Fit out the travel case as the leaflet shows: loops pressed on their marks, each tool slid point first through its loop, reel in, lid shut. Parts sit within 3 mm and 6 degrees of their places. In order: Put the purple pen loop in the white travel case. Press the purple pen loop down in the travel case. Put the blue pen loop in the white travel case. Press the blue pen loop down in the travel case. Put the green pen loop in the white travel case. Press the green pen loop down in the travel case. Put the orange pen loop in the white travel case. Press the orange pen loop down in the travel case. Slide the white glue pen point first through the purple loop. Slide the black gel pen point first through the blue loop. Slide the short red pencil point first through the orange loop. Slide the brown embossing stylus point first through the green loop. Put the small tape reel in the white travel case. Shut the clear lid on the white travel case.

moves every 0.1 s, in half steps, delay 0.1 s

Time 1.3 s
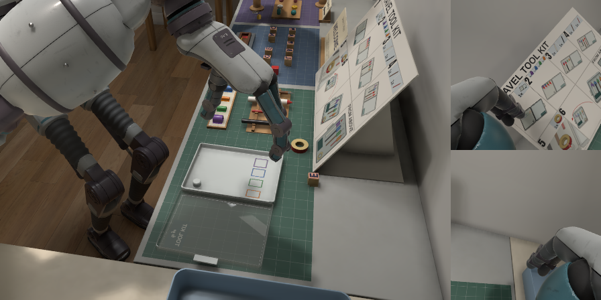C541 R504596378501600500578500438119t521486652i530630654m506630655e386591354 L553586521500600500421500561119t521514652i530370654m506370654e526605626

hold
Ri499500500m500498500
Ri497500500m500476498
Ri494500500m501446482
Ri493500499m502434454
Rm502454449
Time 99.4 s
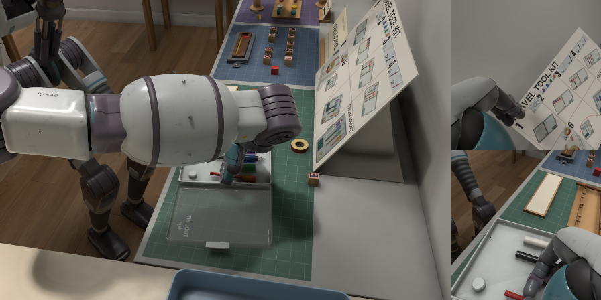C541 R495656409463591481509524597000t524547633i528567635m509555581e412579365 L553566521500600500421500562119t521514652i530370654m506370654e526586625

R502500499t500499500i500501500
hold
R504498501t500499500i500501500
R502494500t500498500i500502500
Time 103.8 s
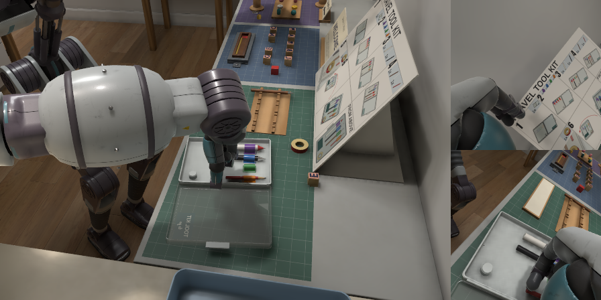C541 R494646403496598482518518597012t524535633i526580636m509554593e388576357 L553566521500600500421500561119t521514652i530370654m506370654e526585625

R537500597507504504500t500505500e562502516
R539496597507504504500t500495499i500497499m500500499e567506522
R537498599507502504500t500496500i500499500m500500501e566508524
R536500601507502504500t500499500i500499500m500500501e566508526
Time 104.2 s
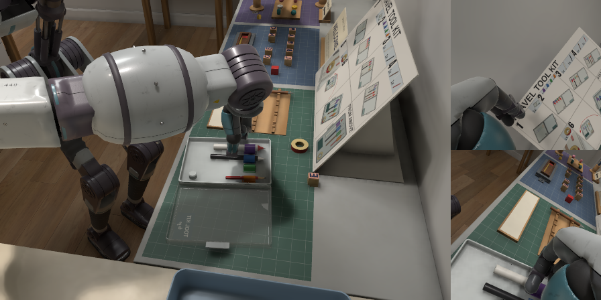C541 R502646424492599487520514597008t524537633i527576635m509554592e401576360 L553566521500600500421500561119t521514652i530370654m506370654e526585625

R537498599509504504500t500503500e564506527
R539498599509504504500t500505500e567508532
R539498599507504504500t500501499i500498499m500500499e564510533
R537498599508504502500t500503499i500497499m500500496e567512538
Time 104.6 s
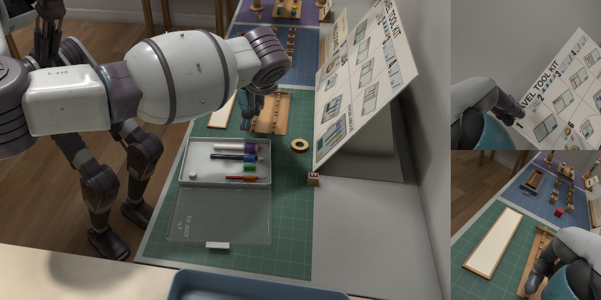C541 R510645446488599493522509597005t525539633i527575635m509554593e416577367 L553566521500600500421500561119t521514652i530370654m506370654e526585625

R537498599508504502500t500502500i500501500m500500499e565508540
R537498599508504502500t500501500i500499500e566510544
R537500597507504504500t500501501i500502501m500500502e561516545
R537500597507502504500e562514549
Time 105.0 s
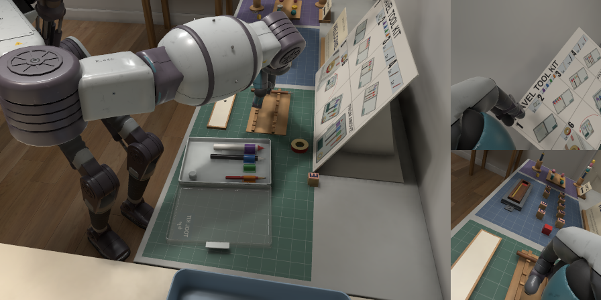C541 R518645468485599498525505597003t525541633i527574635m509554592e431579376 L553566521500600500421500561119t521514652i530370654m506370654e526585625

R536500594508502502500e560510551
R531504587508504502500e551512547
R521520558
R510536529
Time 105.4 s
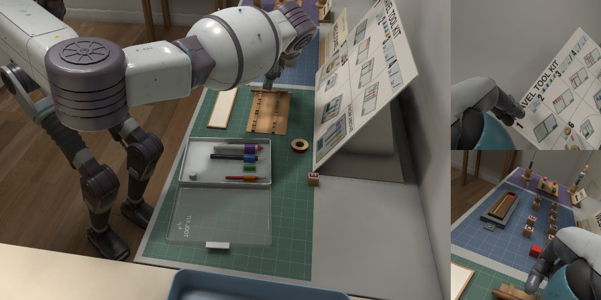C541 R525646488482598504527501596003t525541633i527575636m509554593e444581387 L553566521500600500421500561119t521514652i530370654m506370654e526585625

R503528507
R500510500502500499500
hold
hold
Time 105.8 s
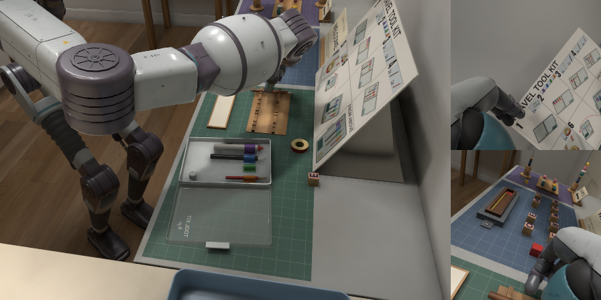C541 R526650490483598505527500596003t525541634i527575636m509554593e446585390 L553566521500600500421500562119t521514652i530370654m506370654e526585625

R499510504
R497522505
R497528503
R498524501e501508502
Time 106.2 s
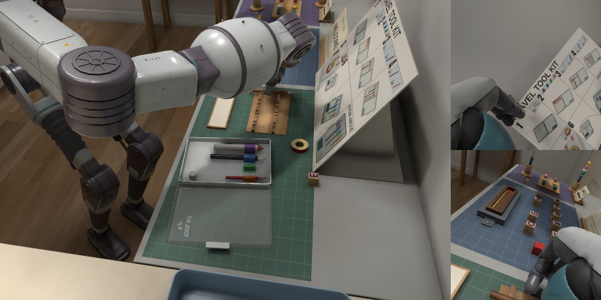C541 R526653490483598505527500596003t525541634i527575636m509554593e446587390 L553566521500600500421500561119t521514652i530370654m506370654e526585625

R498514501
hold
R500500500
hold
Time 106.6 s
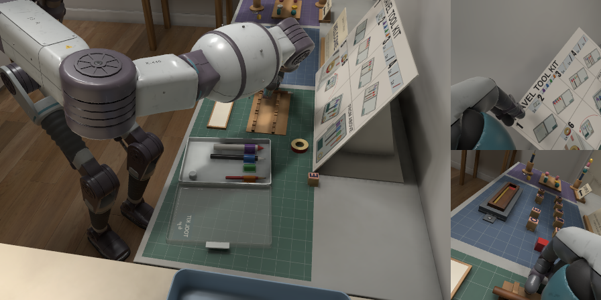C541 R525656491483598505527500596003t525541634i527575636m509554593e446588390 L553566521500600500421500561119t521514652i530370654m506370654e526585625

Rt500502500i500498500
Rt499505500i500495500
Ri500495500
Rt500499500i501495500
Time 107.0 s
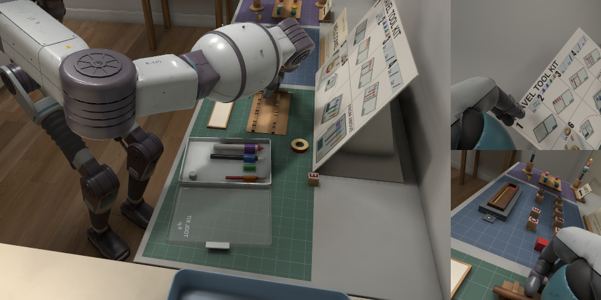C541 R525656490483598505527500596000t524544634i527572636m509554593e446588390 L553566521500600500421500561119t521514652i530370654m506370654e526585625

Ri501495500
Rt500500499i500497499
Rt500503499m500500499
Rt500505498i500499498m500499496
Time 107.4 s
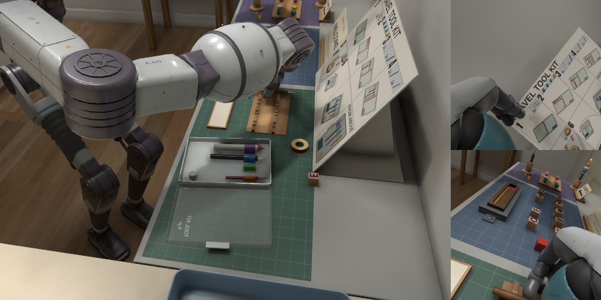C541 R525656491483598505527500596000t524543633i527568635m509554593e446588390 L553566521500600500421500561119t521514652i530370654m506370654e526585625

hold
Ri500498499m500500496
Rm500500496
Rm500500496
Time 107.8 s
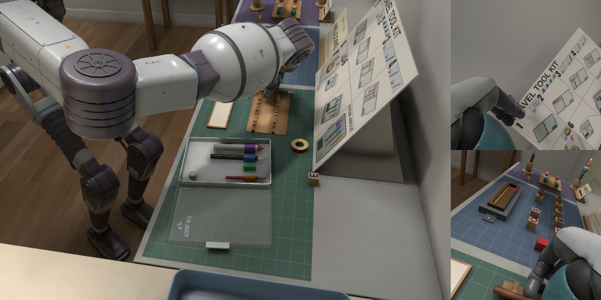C541 R525656490483598505527500596000t524545633i527568635m509554588e446588390 L553566521500600500421500561119t521514652i530370654m506370654e526585625

Rm500500496
R500498500m500500496
R500480500m500501497
R499460496500498500500
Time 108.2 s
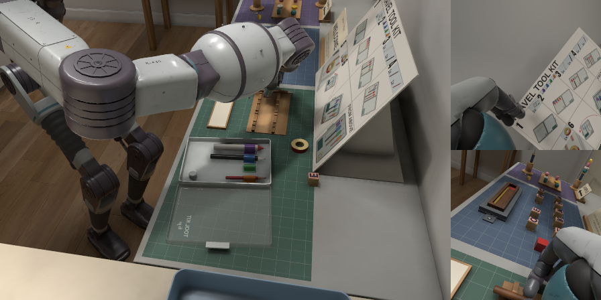C541 R525655490483598505527500596000t524545633i527568635m509554583e446588390 L553566521500600500421500561119t521514652i530370654m506370654e526585625

R488456479501498502500
R477462456503498503500e470482468
R467478431503496503500e453492456
R456492416505494505500e441506452
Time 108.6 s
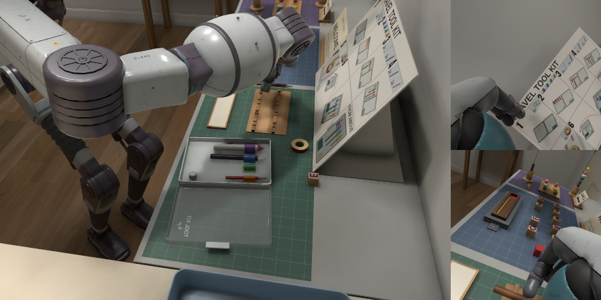C541 R522646484482598506525499597000t524545633i527568635m509555582e443584386 L553566522500600500421500562119t521514652i530370654m506370654e526585625

R453502409507494506500e434512450
R454502407507494506500e435512454
R453502409505494505500e436512458
R453502411505494505500e437510463
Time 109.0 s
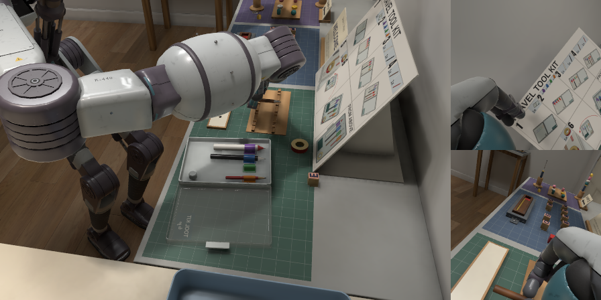C541 R512646465479597509521495598000t524545633i527568635m509555582e429586375 L553566521500600500421500562119t521514652i530370654m506370654e526585625

R453502409505494505500e438508465
R453502409504494507500e441508470
R453502409504494507500e443506472
R453500409507494506500e444502475
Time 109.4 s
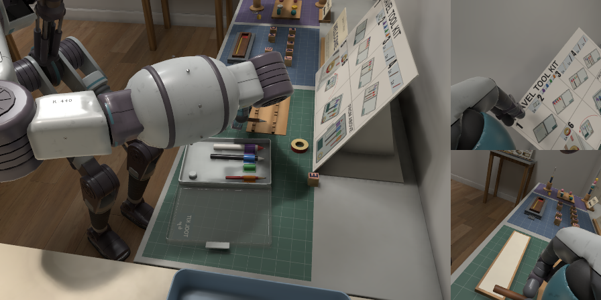C541 R501646446476596512517492598000t524545633i527568635m509555582e415588367 L553566521500600500421500562119t521514652i530370654m506370654e526586625

R453502409507494506500e446502477
R453502409504492507500e449502482
R456508414503494507500e456502486
R462514424503496505500e462502487
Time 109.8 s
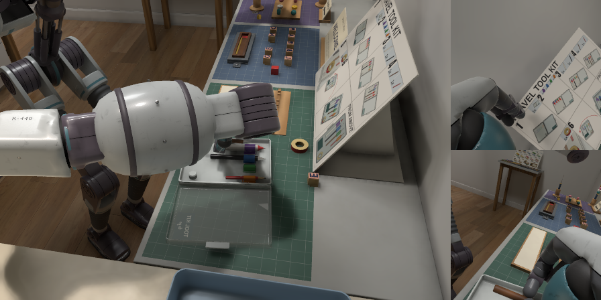C541 R491646426472595515513488598000t524545633i527568635m509555582e402589362 L553566521500600500421500562119t521514652i530370654m506370654e526585625

R476530451503496505500
R490538479
R499528498
R500510500
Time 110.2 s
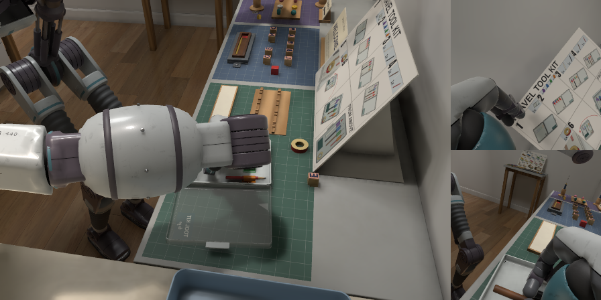C541 R486652417470594517512486598000t524545633i527568635m509555582e397591361 L553566521500600500421500561119t521514652i530370654m506370654e526586625

hold
R500500500
R500502500
R504510499
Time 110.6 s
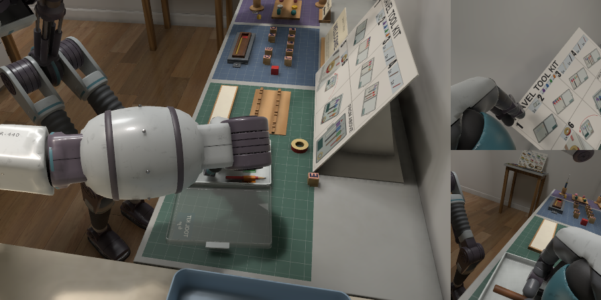C541 R486653417470594516511487598000t524545633i527568635m509555582e397592361 L553566521500600500421500561119t521514652i530370654m506370654e526586625

R508516500500498498500
R512514501
R515506499
R516502500
